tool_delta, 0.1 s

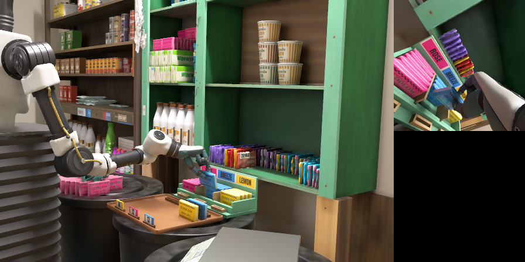R 41 327 1576, 58 80 -15, 73 -43 54, 5, tips 15 32 124, 16 60 125, 7 45 63, -10 42 56, -22 42 51. Base. Camera 1087, 0 11 99, 100 -2 0

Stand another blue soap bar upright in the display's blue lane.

R503498505499498502495t501515495i502487496m500500500r500500500l500500500 B500500500
